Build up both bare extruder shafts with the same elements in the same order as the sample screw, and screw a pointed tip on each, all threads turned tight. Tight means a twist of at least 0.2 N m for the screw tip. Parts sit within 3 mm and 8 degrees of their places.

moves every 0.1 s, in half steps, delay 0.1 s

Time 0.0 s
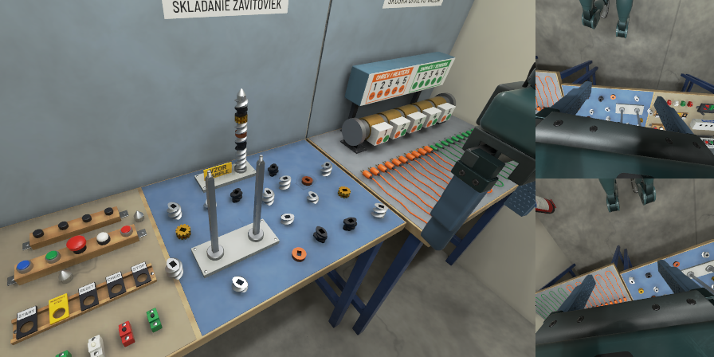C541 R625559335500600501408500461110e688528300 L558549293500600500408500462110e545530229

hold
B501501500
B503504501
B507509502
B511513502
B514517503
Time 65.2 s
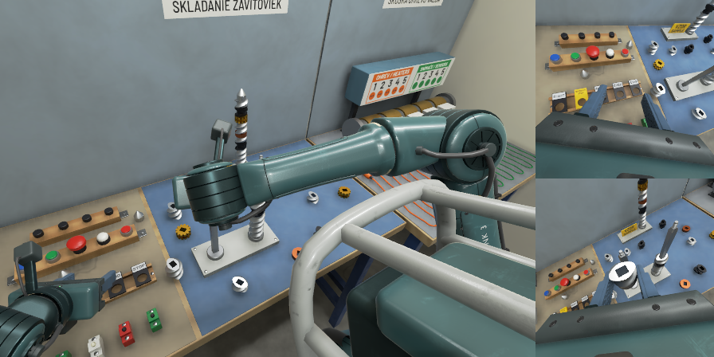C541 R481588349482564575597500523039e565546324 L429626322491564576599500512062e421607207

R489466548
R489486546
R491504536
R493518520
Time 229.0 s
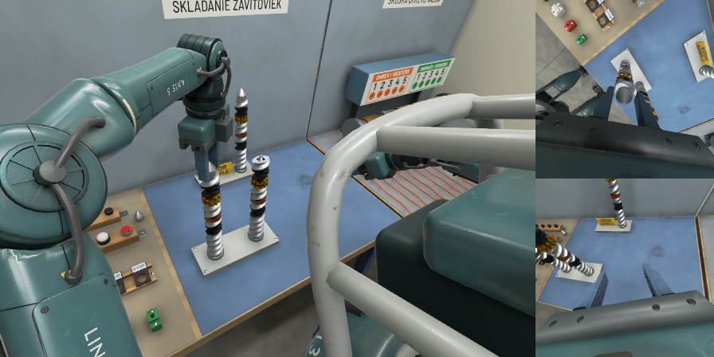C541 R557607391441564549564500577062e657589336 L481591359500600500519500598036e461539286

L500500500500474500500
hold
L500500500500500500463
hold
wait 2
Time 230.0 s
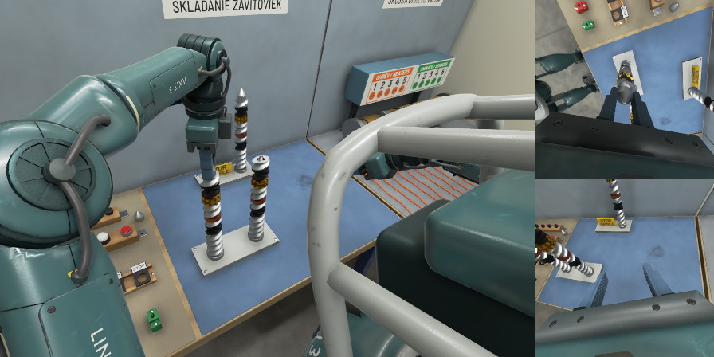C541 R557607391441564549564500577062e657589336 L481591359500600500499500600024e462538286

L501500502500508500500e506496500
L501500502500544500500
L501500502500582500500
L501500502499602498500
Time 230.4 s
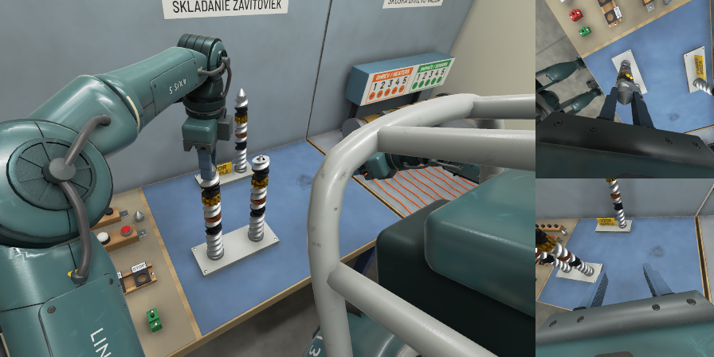C541 R557607391441564549564500577062e657589336 L481591359499600500528500596024e461539286

L501500502497608499500
L501500502497606499500
L501500502497606499500
L501500502497606499500e488516507
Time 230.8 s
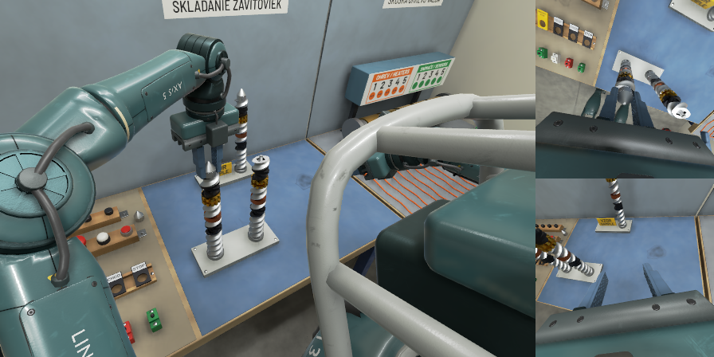C541 R557607391441564549564500577062e657589336 L481591359499600500582500557024e458542287

L501500502497608499500
L501502502497606499500
L501502502498606496500
L501502502498608496500
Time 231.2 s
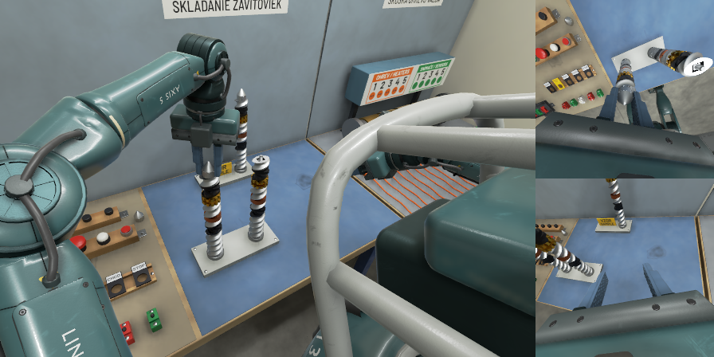C541 R557607391441564549564500577062e657589336 L481591358499600500599501483024e455546289

L501502502498608496500e492516508
L501502502498606496500
L501502502497606497500
L501502502497608497500
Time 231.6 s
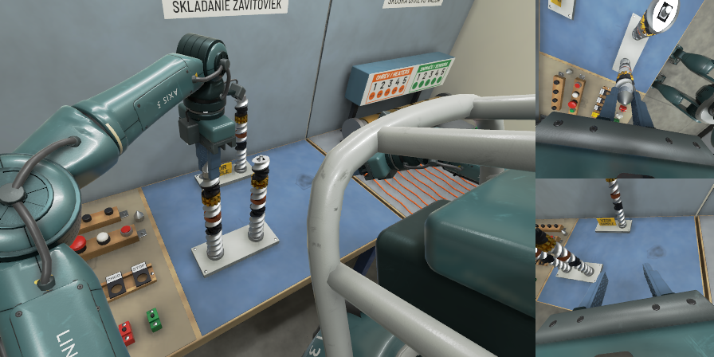C541 R557607391441564549564500577062e657589336 L481591359499600500559501419024e452549290

L501502502497608497500
L501502502497608497500
L501502502497606497500e496512506
L501502502497606497500
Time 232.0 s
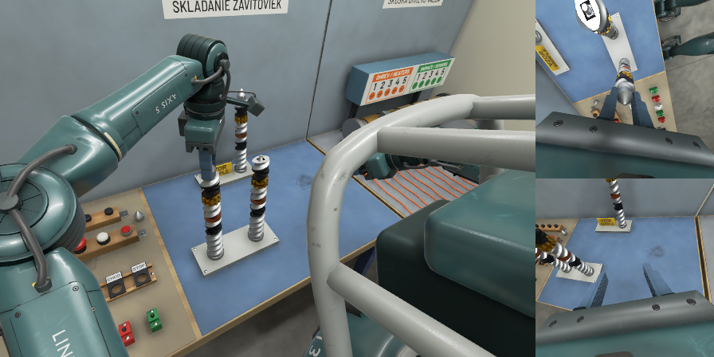C541 R557607391441564549564500577062e657589336 L481591359499600501476501403024e450553292

L501502502497608497500
L501502502497606497500
L503502501497608497500
L501502502497606499500
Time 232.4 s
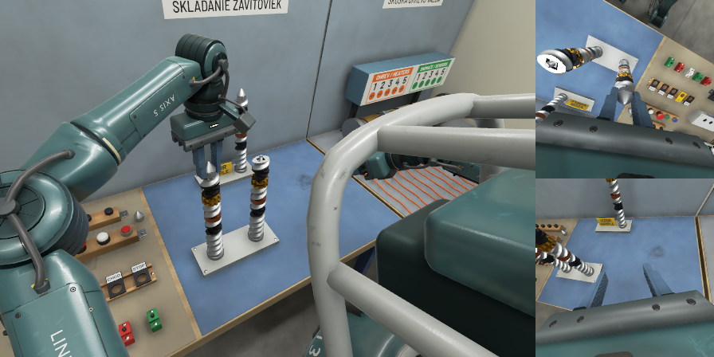C541 R557607391441564549564500577062e657589336 L481591359500600501415500447024e449557294

L503502501497608499500e500512506
L503502501497606499500
L503502501497602499500
L503502501497564499500
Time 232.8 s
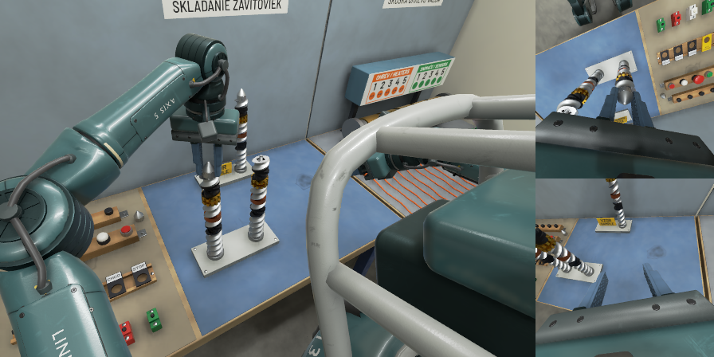C541 R557607391441564549564500577062e657589336 L481591359499600500401499512024e449559294

hold
hold
L503502501500502500500
hold
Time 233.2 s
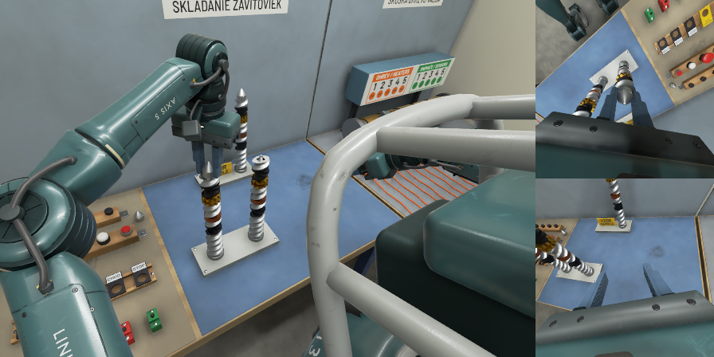C541 R557607391441564549564500577062e657589336 L481591359499600500405499530024e449560295

hold
L503502501500502500513
hold
hold
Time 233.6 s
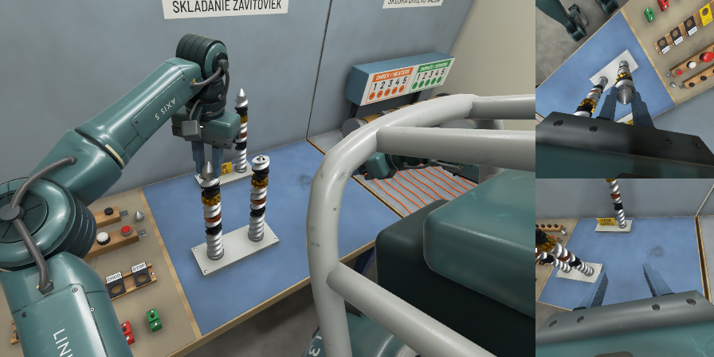C541 R557607391441564549564500577062e657589336 L481591359499600500405499531034e449560295

hold
L498500501500492500500
L498500501500452500500
L500500500501412502500e504486494
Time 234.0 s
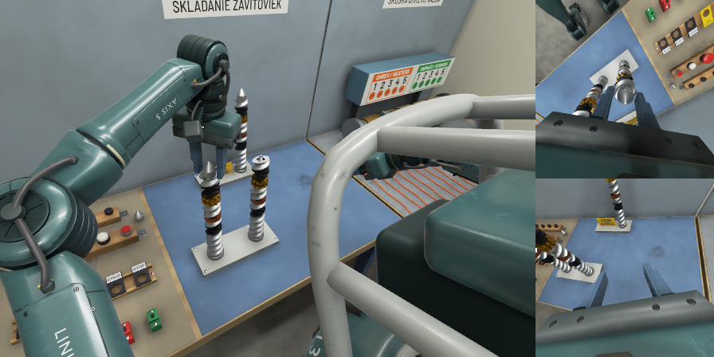C541 R557607391441564549564500577062e657589336 L481591359499600500403499525037e449560295

L500500500501392502500e507470486
L500498500503386501500
L500498500503386501500e506472489
L500500500501386502500
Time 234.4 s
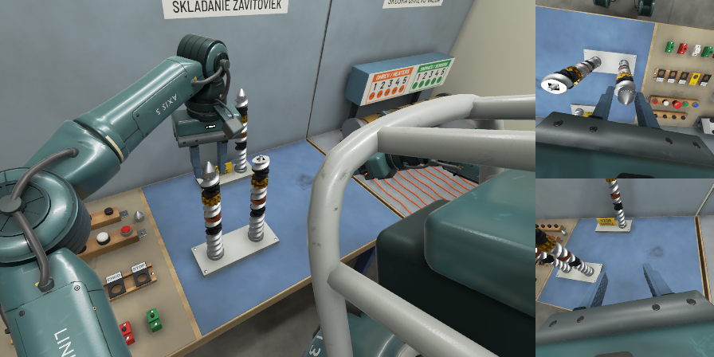C541 R557607391441564549564500577062e657589336 L481591359499600500414500450037e450555293

L500500500501386502500
L500500500501384502500
L500500500503384501500e509480490
L500500500503388501500
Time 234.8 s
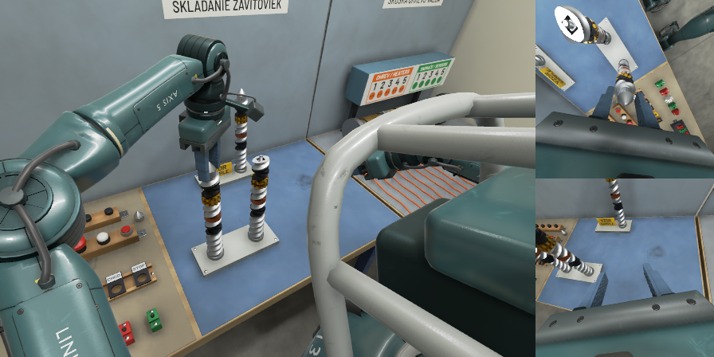C541 R557607391441564549564500577062e657589336 L481591359500600500491500400037e452550291

L500498500501388502500
L500498500501386502500
L500500500501386502500
L499500498501386502500e513476490
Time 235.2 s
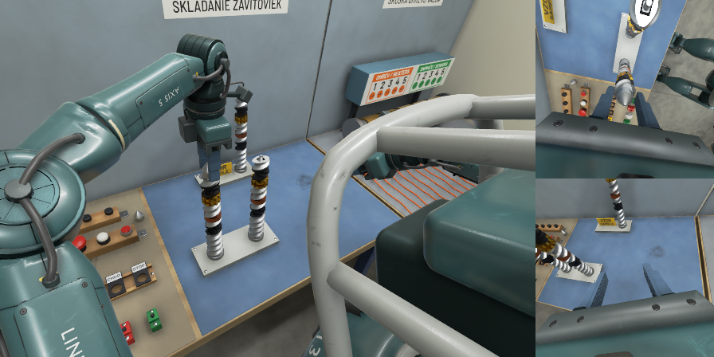C541 R557607392441564549564500577062e657589336 L481591359500600500560500420037e454548290

L500500500501388502500
L500498500502386504500
L500500500502386504500
L500500500503384501500
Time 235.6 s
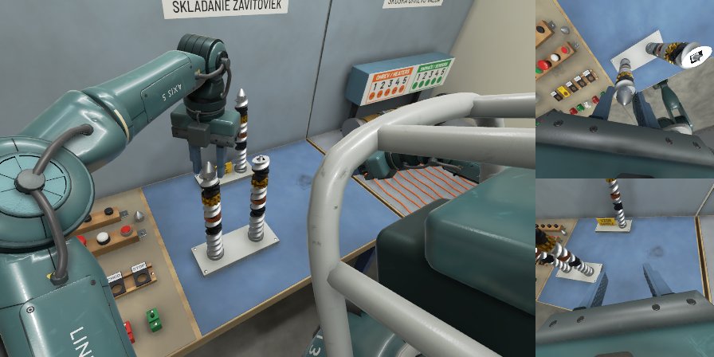C541 R557607392441564549564500577062e657589336 L481591359499600499600501490037e457543288

L500500500503386501500
L498500501501388502500
L500500500501388502500
L500500500501388502500
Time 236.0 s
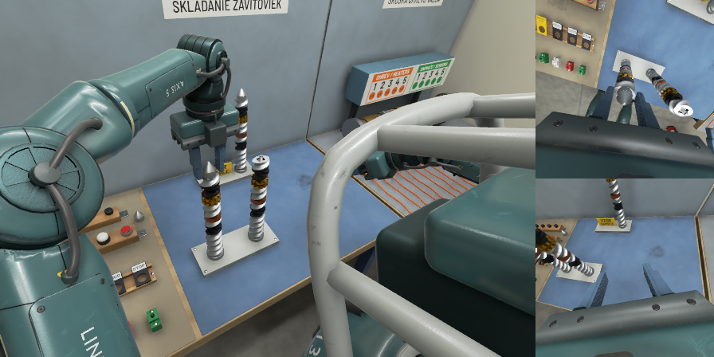C541 R557607391441564549564500577062e657589336 L481591359500600500574500568037e460540287

L499498498501388502500
L500500500501394502500e504498498
L500500500501430502500
hold
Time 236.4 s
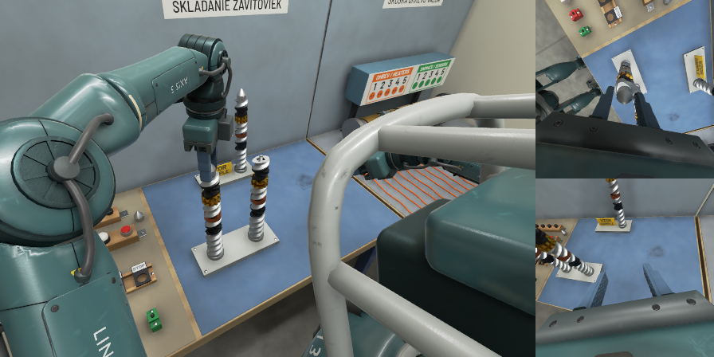C541 R557607391441564549564500577062e657589336 L481591359499600500502500600037e462538286

hold
L500500500500500500463
hold
L500500500
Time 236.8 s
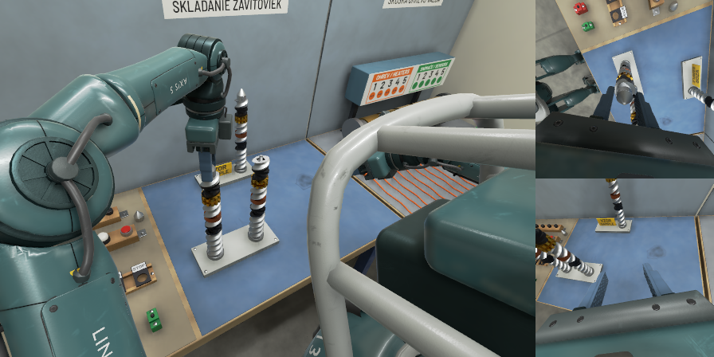C541 R557607392441564549564500577062e657589336 L481591359499600500500500600031e462538286

hold
hold
hold
L501500502500508500500
L501500502499544498500
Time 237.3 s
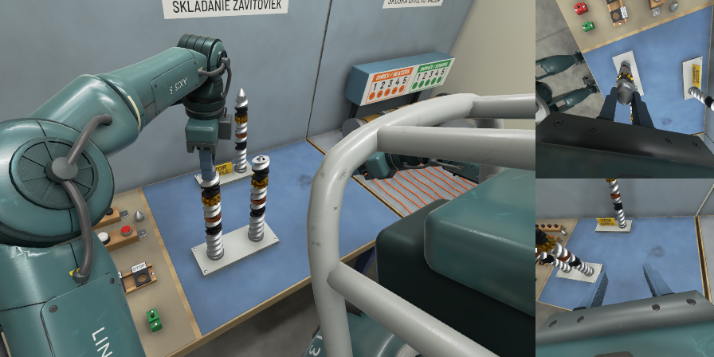C541 R557607391441564549564500577062e657589336 L481591359499600500500500600024e462538286

L501500502499582498500
L501500502499602498500
L500500500499608498500
L500500500497608497500
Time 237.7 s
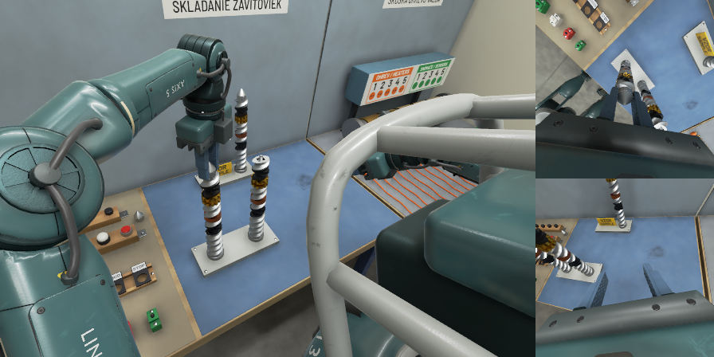C541 R557607391441564549564500577062e657589336 L481591359499600500556500583024e458541287

L500502500497606497500
L500502500499606498500
L500502500499606498500e490514506
L500502500499604498500
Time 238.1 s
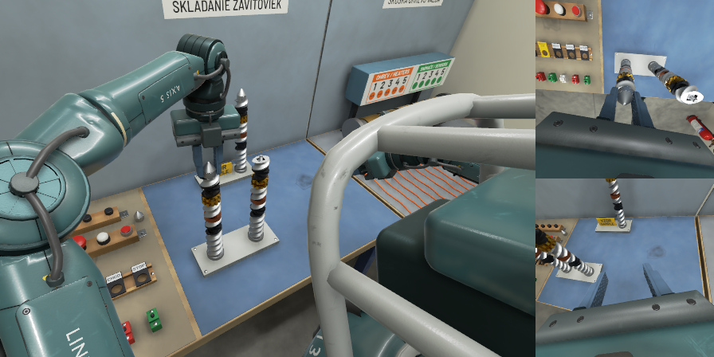C541 R557607391441564549564500577062e657589336 L481591359499600500596501528024e455545289

L500502500499604498500
L500502500497606497500
L500502500497606497500
L500502500497606497500
